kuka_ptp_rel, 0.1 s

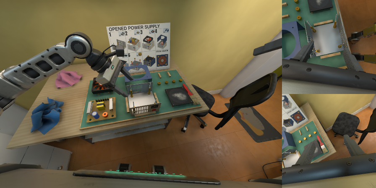R joints 62 97 -33 130 -95 76 43, 397 -372 321, 68 -3 -74, -9 -100 -4, 76. L joints 62 47 -59 118 91 -75 142, 393 73 163, 4 -56 -82, -97 16 -16, 78. Torso joints 451. Base. Head 3 51. Camera 115 3 458, 63 3 -78, 5 -100 0

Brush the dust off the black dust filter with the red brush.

R: PTP_REL {A1 -0.86, A2 -5.55, A3 -0.76, A4 -2.00, A5 -2.42, A6 3.41, A7 -1.10}
R: GRIP(65.0)
L: PTP_REL {A1 1.08, A2 1.55, A3 -0.34, A4 1.02, A5 -0.91, A6 -2.59, A7 -0.49}
L: GRIP(70.0)
